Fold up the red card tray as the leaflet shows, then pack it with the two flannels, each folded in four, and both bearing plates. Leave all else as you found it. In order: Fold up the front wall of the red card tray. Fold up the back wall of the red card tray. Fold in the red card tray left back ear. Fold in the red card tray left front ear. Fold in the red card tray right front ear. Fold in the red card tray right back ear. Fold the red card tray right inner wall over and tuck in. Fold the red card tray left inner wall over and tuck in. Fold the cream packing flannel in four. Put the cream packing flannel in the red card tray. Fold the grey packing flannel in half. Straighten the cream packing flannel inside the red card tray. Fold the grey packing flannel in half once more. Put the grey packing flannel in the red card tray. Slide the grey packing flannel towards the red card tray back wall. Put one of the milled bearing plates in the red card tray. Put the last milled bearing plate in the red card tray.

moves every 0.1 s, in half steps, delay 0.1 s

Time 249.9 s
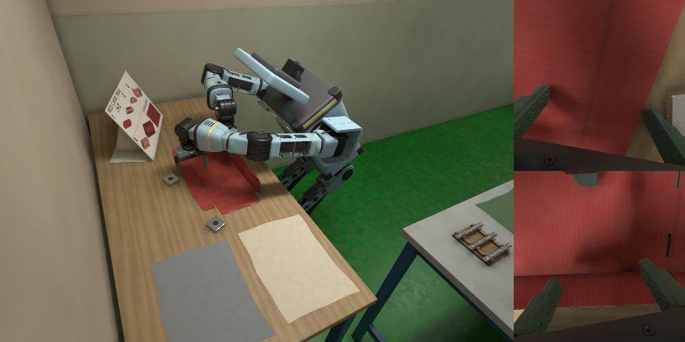C539 R478701535500600499442500582089e459643609 L445714516505600502411506455110e514658486

R492522498501516498500e497508501 L496502503501500498500
R494530499501514498500 L496504503
R494538499500510500500 L496504504
R496548498500506500500 L496504503
R498552499500506500500 L498504504
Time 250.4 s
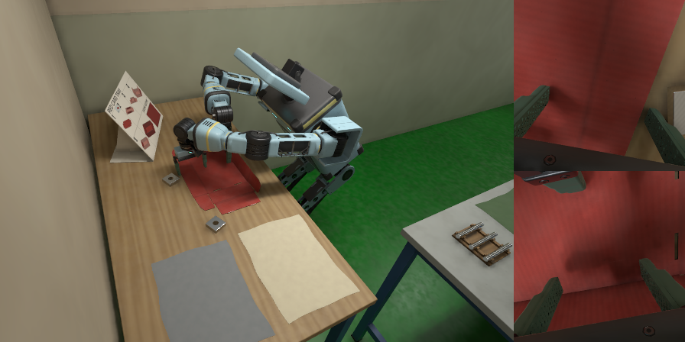C539 R476709535501600500452500588089e458646609 L444715517506600503411507455110e513658488

R500536500
R500512500
R500500500
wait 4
R500498500
hold
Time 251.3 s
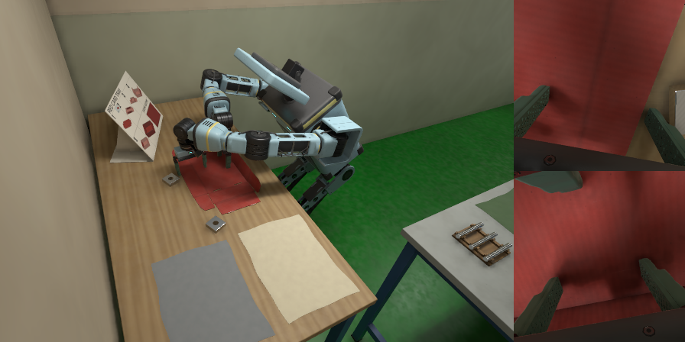C539 R476715535501600500454500589089e457650608 L444715517506600503411506455110e513659488

hold
hold
R502504501
R502510501
R500512500
R500514500
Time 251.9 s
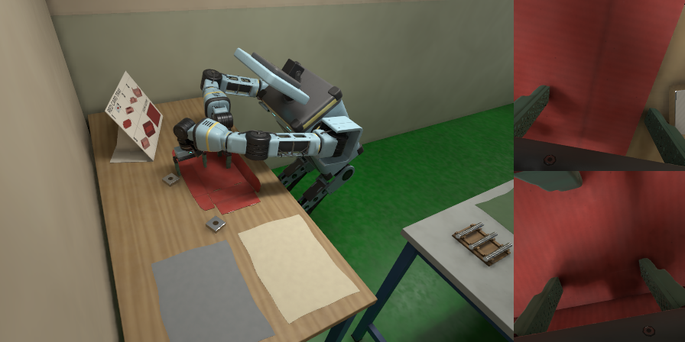C539 R477716535501600500454500589089e457651608 L444715517506600503411506455110e513659488

R500514500
R500518500
R500520500
R500524500
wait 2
R500526500 L496506498
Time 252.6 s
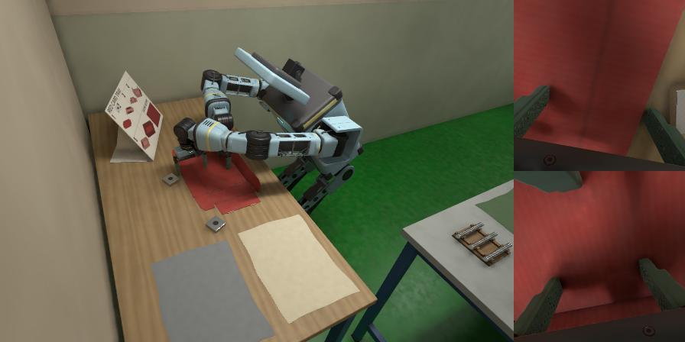C539 R476717535500600500454500589089e457651608 L444715517506600503411506455110e513659488

L498508499500498500500
L498508499
L499506497
L501506498
L503504499
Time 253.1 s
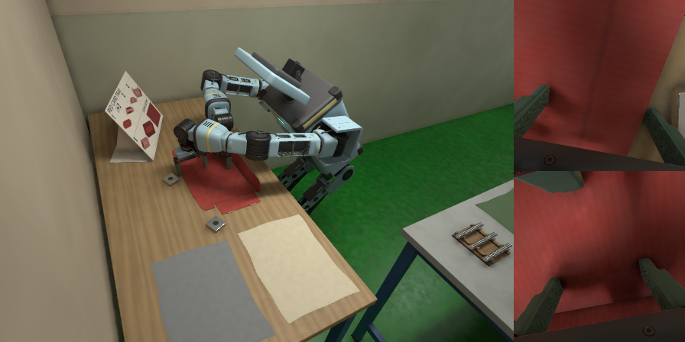C539 R476717535500600500454500589089e457651608 L444717517506600502411506454110e513660488

L504502502
L504502502
L504502502
L504502502
L505502503
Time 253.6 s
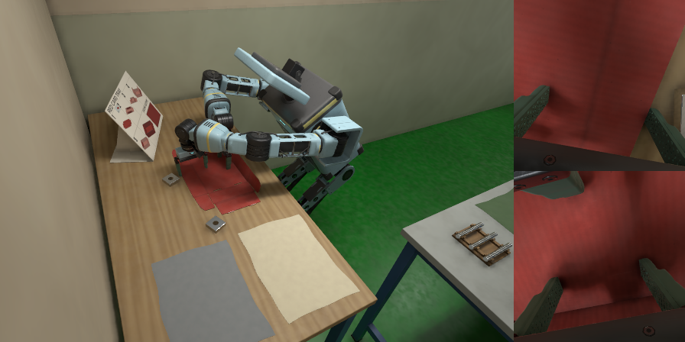C539 R476717535500600500454500589089e457651608 L445717517505600502411505454110e513659487

hold
L507502504
hold
hold
L505500503
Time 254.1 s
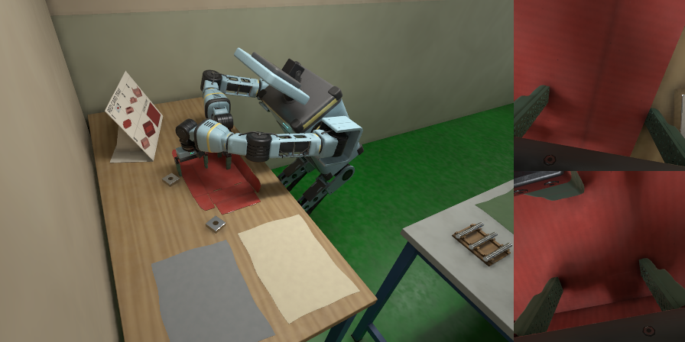C539 R477717535500600500454500589089e457651608 L445717517504600502411505454110e514659486

L507498504
L507494504
L507492504
L509490504
L508488506
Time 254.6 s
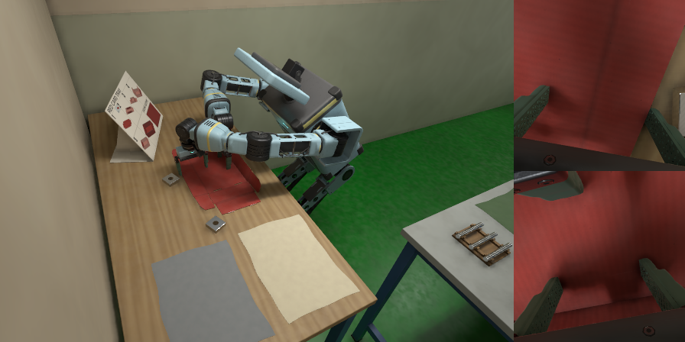C539 R477717535500600500454500589089e457651608 L445715517504600502411505454110e514658486

L508486506
L510486507
L512484508
L512482508
L513484509
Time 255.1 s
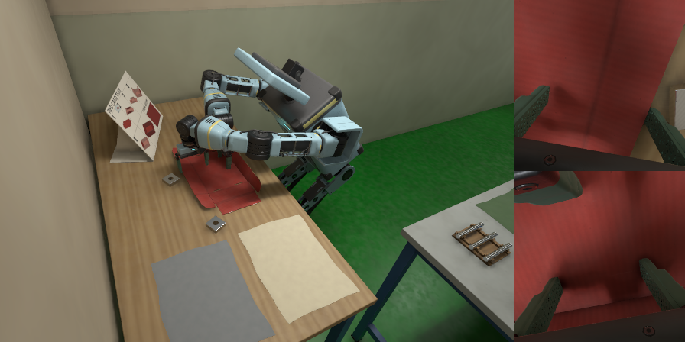C539 R477717535500600500453500588089e457651608 L446711518504600502411505454110e514656485

L513484509
L515484510
L514486512
L515490510
L513492509
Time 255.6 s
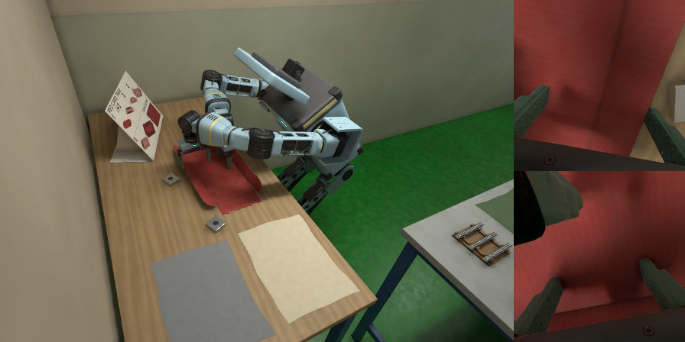C539 R477717535500600500453500588089e457651608 L449707519505600502411505454110e515653483

L507496504
L502498501
hold
hold
hold
hold
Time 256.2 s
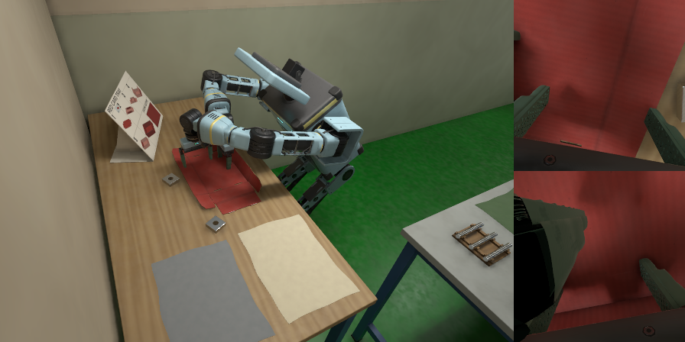C539 R477717535500600500453500588089e457651608 L450706520506600502411506454110e516653483

L496502498
L495504497
hold
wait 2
L484512492502498496500
L469520487503498495500
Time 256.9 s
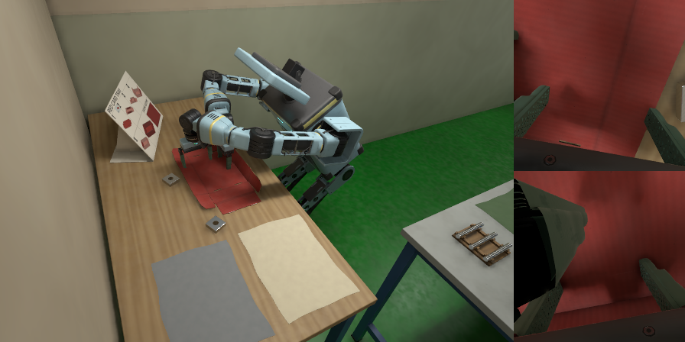C539 R477717535500600500453500588089e457651608 L449706520506600503411506454110e515654485

L470524488504498493500
L480522490504500493500
L489524495504500493500
L493524496504500493500
L498520499503500495500
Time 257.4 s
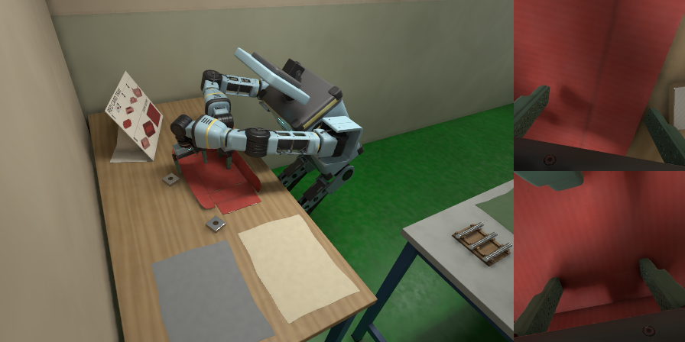C539 R477717535500600500453500588089e457651608 L444712518512599506413513453110e512659493

L502516501
L505508503
L505502503
L504494502501500498500
L505490503502500496500
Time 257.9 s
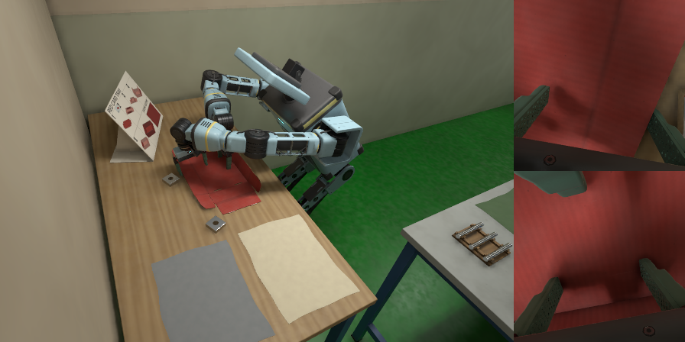C539 R477717535500600500453500588089e457651608 L445715518514599507413515454110e512660493

L507484504
L509482504502500496495
L509480504
L511480505503500495488
L511478505504500493500
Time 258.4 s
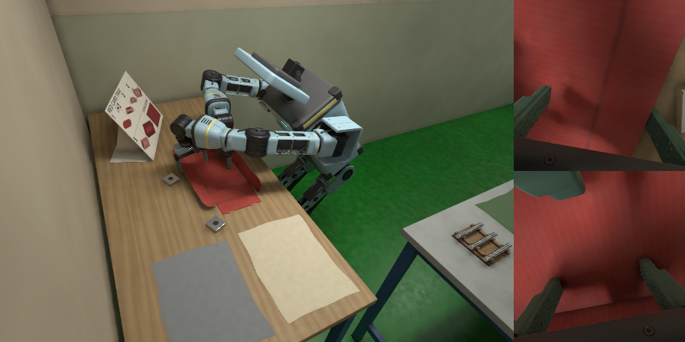C539 R477717535500600500453500588089e457651608 L446710519515599507413517454107e512658492

L513482506503500490486
L513482506
L516488508504500493485
L514488507504500491500
L516492508505500489485
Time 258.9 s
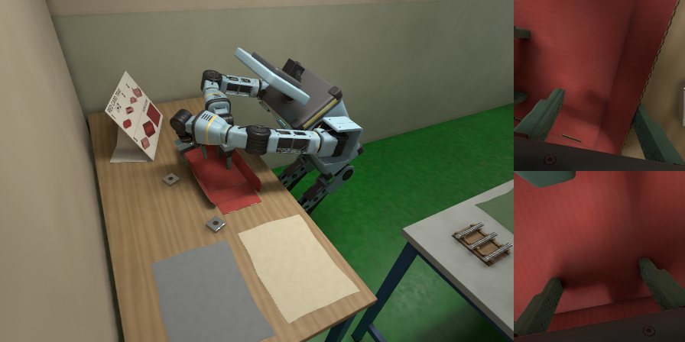C539 R477717535500600500453500589088e457651608 L449704520519598509414521454072e512656492

L514496507505500489500
L515498505505500489487
L515502505506500487500
L513504504507500486489
L513510504505500485500
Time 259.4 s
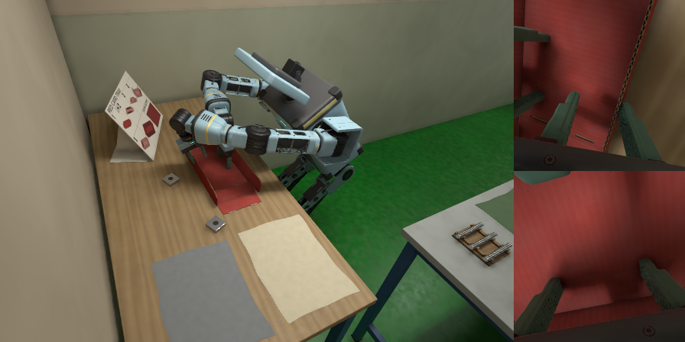C539 R477717535500600500453500589088e457651608 L452703521527595514416530456046e512656494

L514512507505500485494
L514516507506500487500
L515518505505500489500
L515522505503500490500
L513522504502500492500
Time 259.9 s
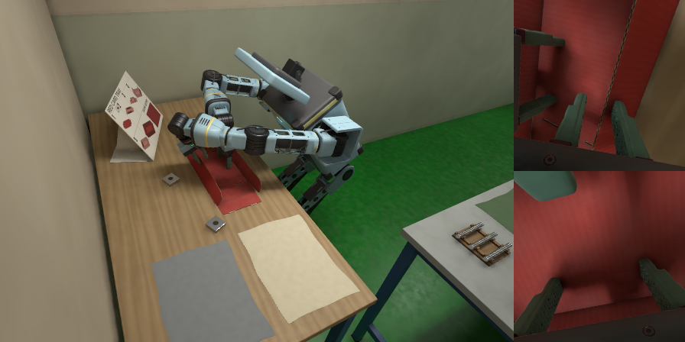C539 R477717535500600500453500589088e457651608 L456705523537591518419541457030e511659496

L512520504
L508520502
L506520501
L504520500
L504518500
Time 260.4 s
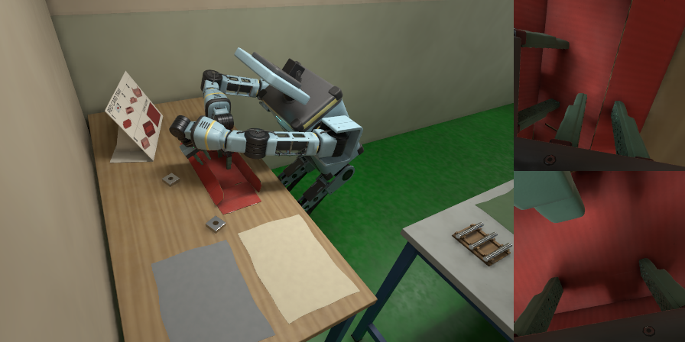C539 R477717535500600500453500589088e457651608 L458707524539590519420543457030e511661494

hold
hold
hold
hold
hold
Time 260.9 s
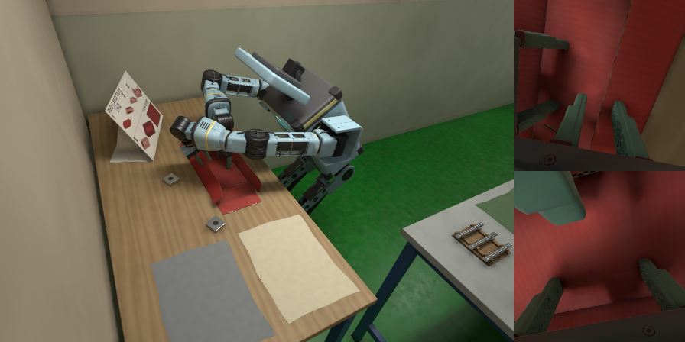C539 R477717535500600500453500589088e457651608 L459708524539590519420543457030e511661493

hold
hold
hold
hold
L501512498
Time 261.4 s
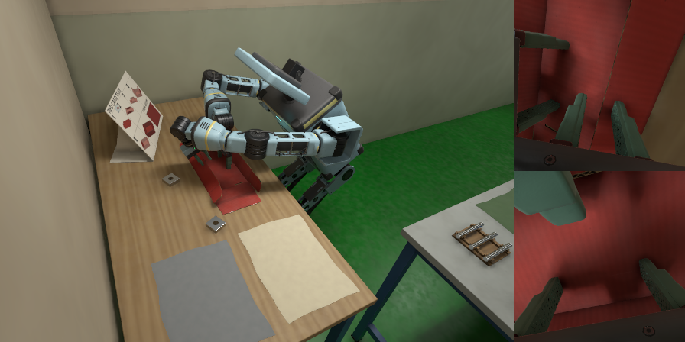C539 R477717535500600500453500589088e457651608 L459708524539590519420543458030e511661493

L499506497497500501500
L496498498495500506500
L490492493495500511500
L483486489495500511505
L475484488494500513500
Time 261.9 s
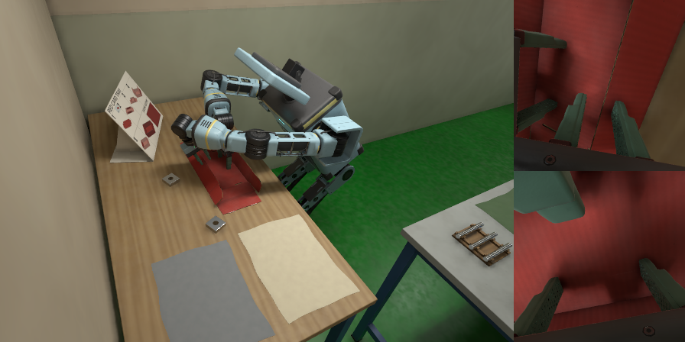C539 R477717535500600500453500589088e457651608 L457706524533593516418537456030e512658491

L473486487493502514515
L473492487492502516500
L471496486492500516525
L470502485492500516500
L472502484492502516512
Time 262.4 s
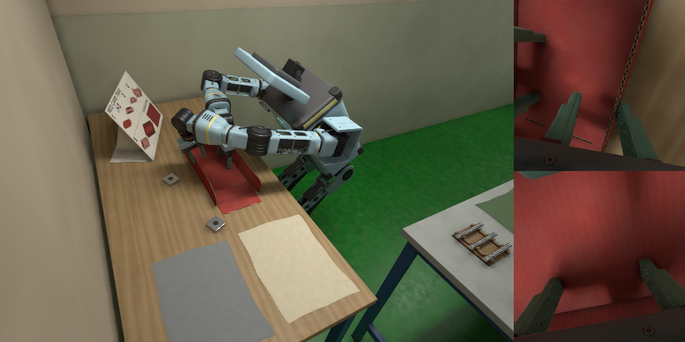C539 R477717535500600500453500589088e457651608 L451703521521597510414523455049e513655491

L481492475493508514500
L491480464496514512505
L497476461497518510500
L499480462497520510504
L501486462499522506500
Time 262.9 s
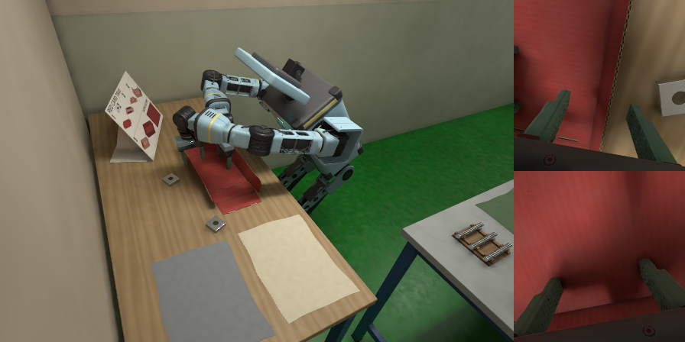C539 R477717535500600500453500589088e457651608 L447699512507600503407508464069e516651483

L504492464501522503504
L506496465499522502500e512490475
L506498465499522502505e515490474
L507496463502524501500
L507496463502524501504
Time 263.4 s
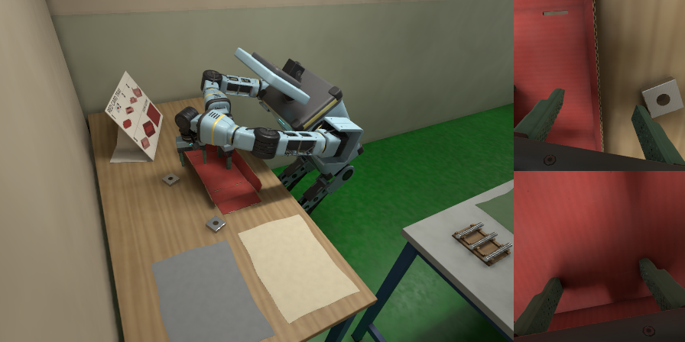C539 R477717535500600500453500589088e457651608 L449696504504600501402504482079e519649477

L509498464499524502500
L511498465499526502505
L511498465500526500500
L509500464500526500504
L509500464499528502500
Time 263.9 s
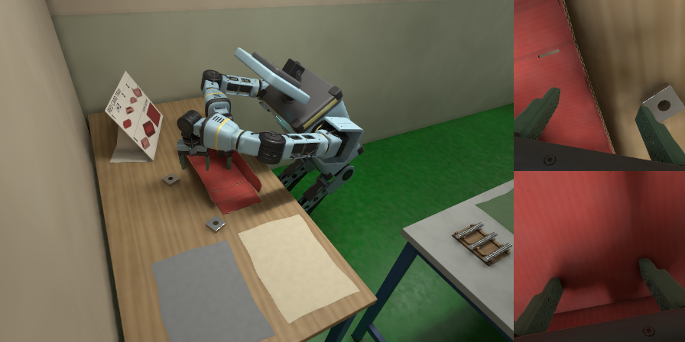C539 R477717535500600500453500589088e457651608 L452695493503600500400503509091e524649468

L512500463499528502503
L512500463500526500500
L512500462500526500503
L512502462500528500500
L512502462500528500503
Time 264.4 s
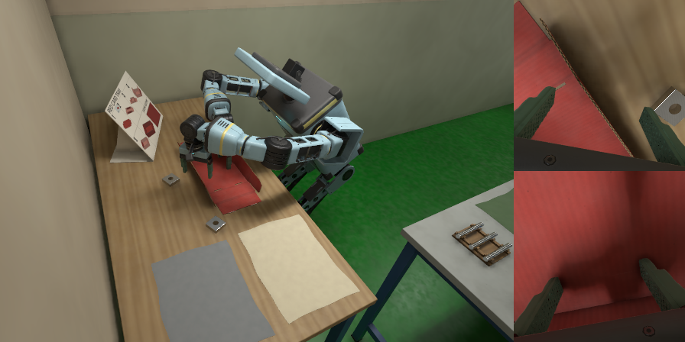C539 R477717535500600500453500589088e457651608 L456694483501600499406501535098e529649461

L511502461500526500500
L512502457500528500500
L514504453500530500500
L514504449500532500505
L515504447500532500500
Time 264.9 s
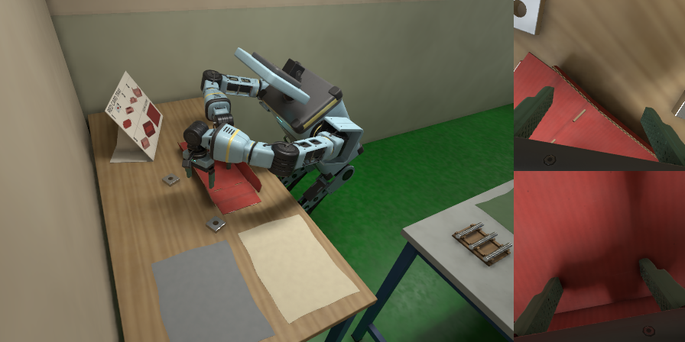C539 R477717535500600500453500589088e457651608 L460694472500600499420501559105e535650454

L516506445501532498500
L517508448501532498500
L516508450500532500504
L513508455500528500500
L512510459501524498500
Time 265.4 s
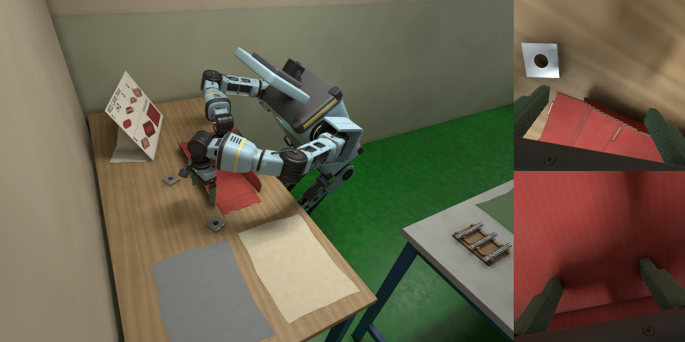C539 R477717535500600500453500589088e457651608 L465695459500600499439501579110e540652449

L510512467501518498500
L508514475500514500500
L504518484500508500500e509500491
L502528492
L504546500
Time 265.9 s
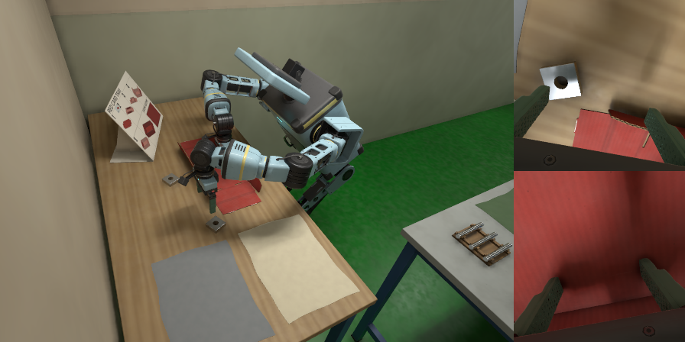C539 R477717535500600500453500589088e457651608 L468699451500600499453501588110e544653445

L507562504
L504544502
hold
L498504499500502500500
hold
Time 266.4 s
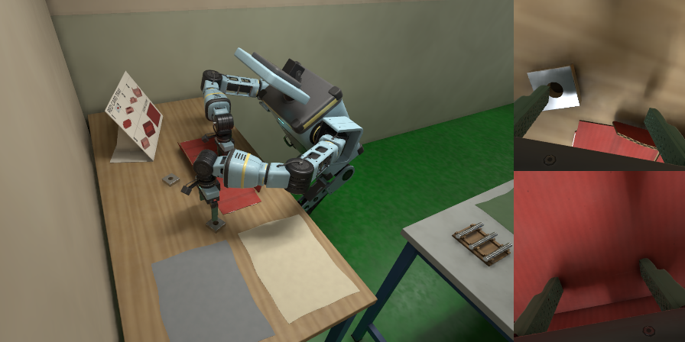C539 R477717535500600500453500589088e457651608 L469708451500600499453501588110e546657444

hold
L513502504
L529502510503498499500
L533502510
L532502512
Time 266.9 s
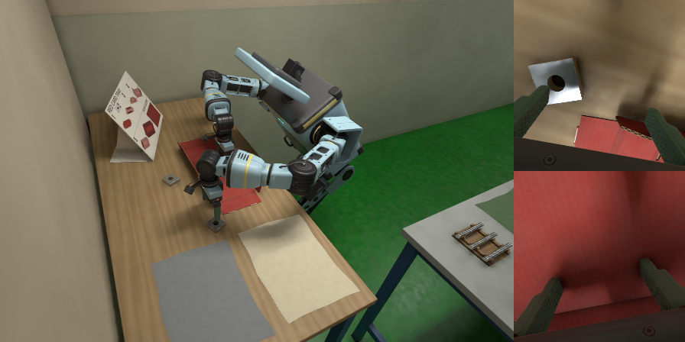C539 R477717535500600500453500589088e457651608 L473708453500600500453500588110e550657441

L532502516
L534502521
L530502529
L526502533
L520504537
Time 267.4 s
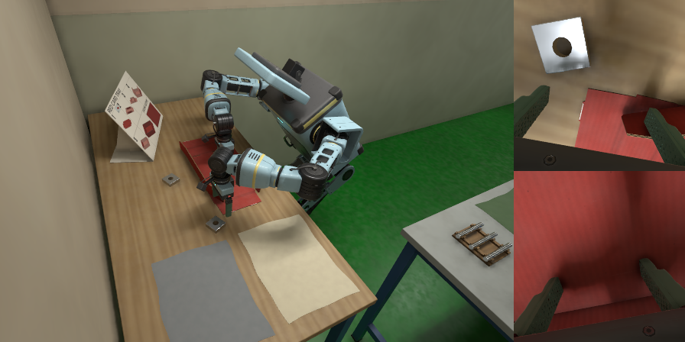C539 R477717535500600500453500589088e457651608 L482708458500600500452500588109e556658437

L514502540e503494499
L505502545e493488505
L497502546e485494508
L489502544
L487504540
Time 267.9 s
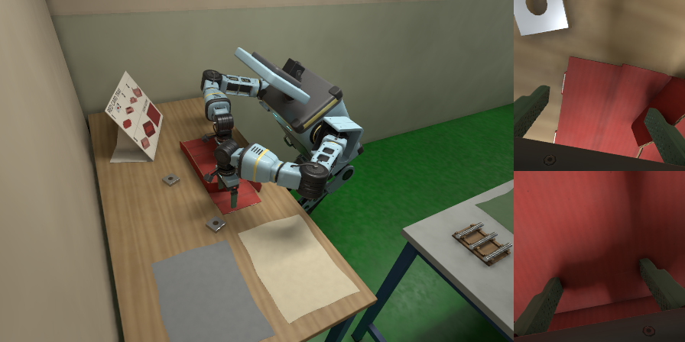C539 R477717535500600500453500589088e457651608 L485709471500600500453500588109e554656439

L480500535
L477502529
L472502524
L469502522
L467502517
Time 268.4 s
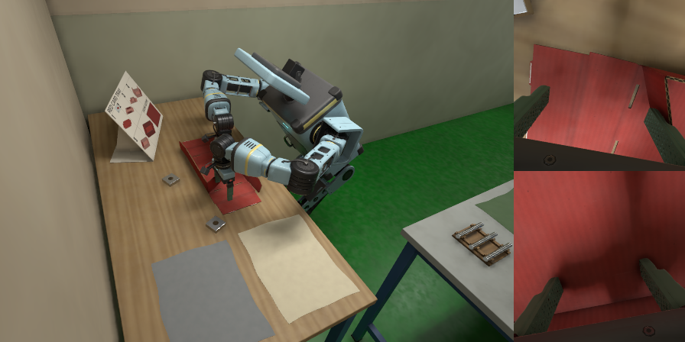C539 R477717535500600500453500589088e457651608 L480708479500600500453500588109e548656442

L470502512
L472502506
L473502505
L477502502
L485502499
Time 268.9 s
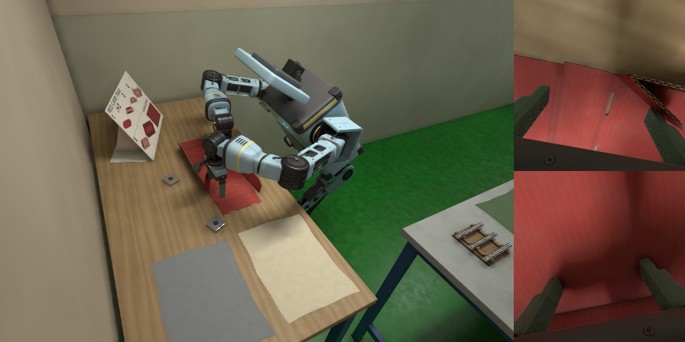C539 R477717535500600500453500589088e457651608 L473708483500600500453500588109e541656447

L492504498
hold
L496502498
hold
hold
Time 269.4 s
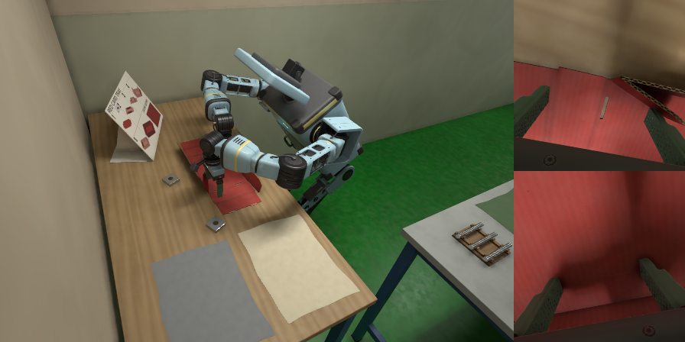C539 R477717535500600500453500589088e457651608 L471708483500600500453500588109e540656448

L513500495
L529498492
L537494485
L537492480500502500500e539490475
L532488471e541488476
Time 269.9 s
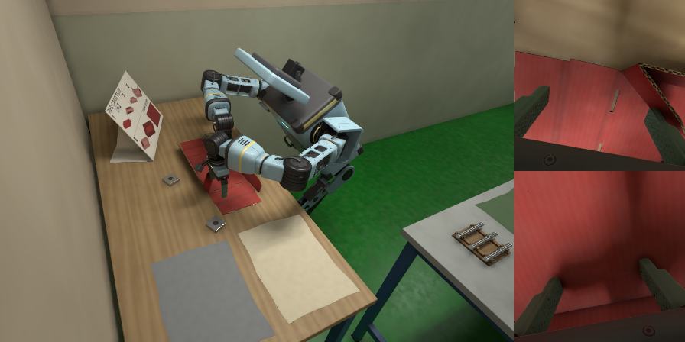C539 R477717535500600500453500589088e457651608 L477707481500600500453500588110e545656445

L528486462
L523482453
L520478452
L527480464
L541486480
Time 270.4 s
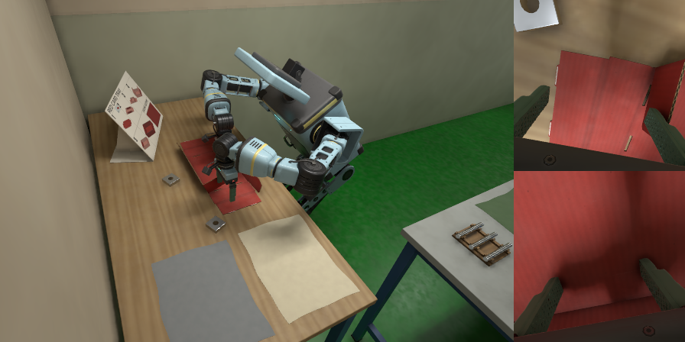C539 R477717535500600500453500589088e457651608 L485702470500600500453500589110e557654438

L555488496
L565490508
L570492517e553492484
L572494522
L570498526
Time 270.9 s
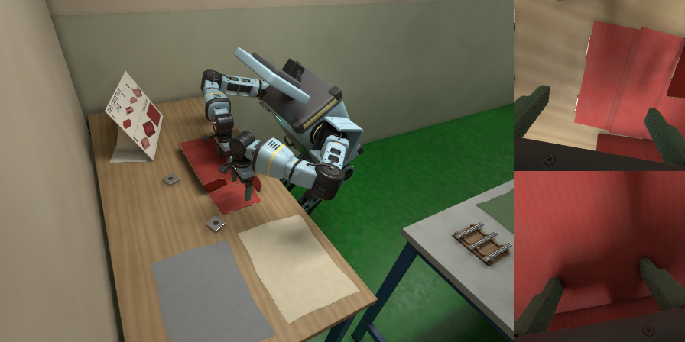C539 R477717535500600500453500589088e457651608 L501699470499600500454500589110e568653433

L567500527
L567502531
L568502534
L562502533e533496496
L553502528e531494495
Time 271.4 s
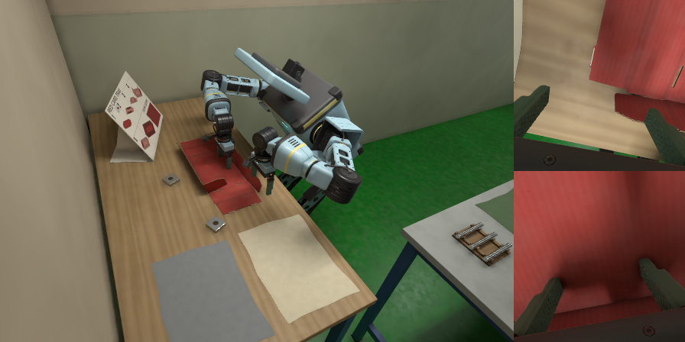C539 R477717535500600500453500589088e457651608 L522698479500600499453500589110e582653430

L535502520
L518506509
L505520503
L498536499
L495546497
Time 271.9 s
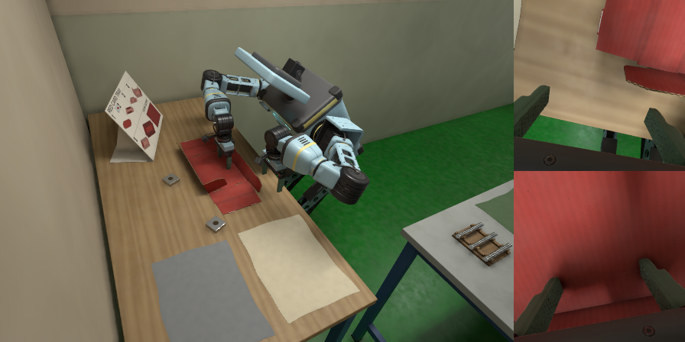C539 R477717535500600500453500589088e457651608 L530701483500600500453500589110e585655430

L493546496
L493528496
L496510498
hold
hold
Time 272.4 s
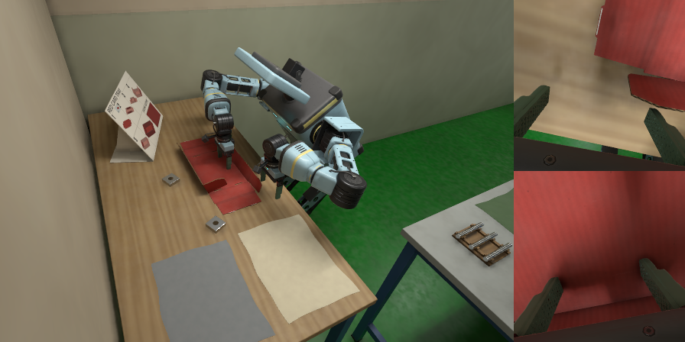C539 R477717535500600500453500589088e457651608 L529708483500600500454500589110e584658429

L487502489502498501500
L476502481
L471502477
L469504478e488496501
L463508480e481496502
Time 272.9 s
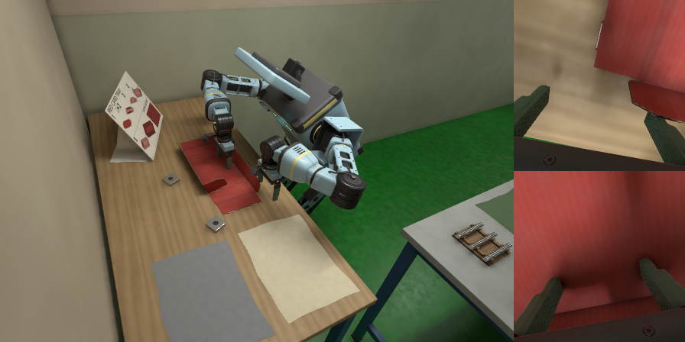C539 R477717535500600500453500589088e457651608 L524709479500600501453499588110e583658430

L458510481e477500502
L453514486e469502505
L451516491
L451516500
L452518507
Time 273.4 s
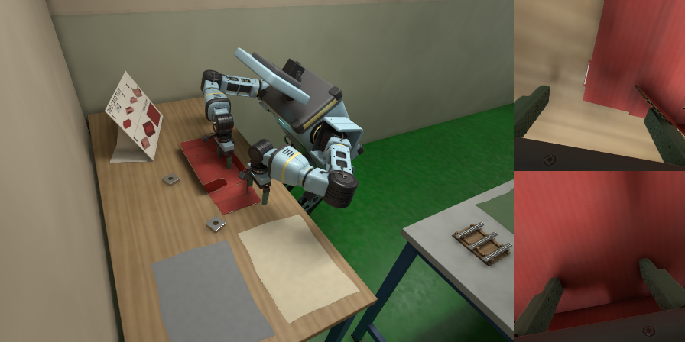C539 R477717535500600500454500589088e457651608 L513711476499600501453499588107e576658431

R500528500 L449524517
L454528526
L460530531
L465530534
L471528537
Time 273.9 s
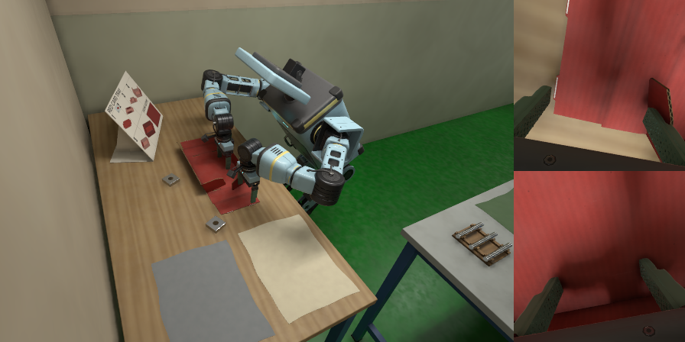C539 R476717535499600500455500589088e457651608 L503712482497600503454496589109e564659434

L480514535e452494521
R502526501 L490502533e464486518
L494502535
L498502535
L504502533
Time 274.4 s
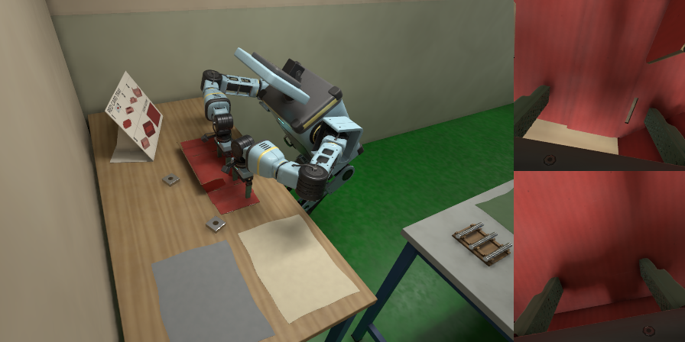C539 R476717535500600500455500589088e457651608 L499715492499600501453499588109e555658438

L506502528
R502526501 L507502521
L507500517
L506500514
L503500508
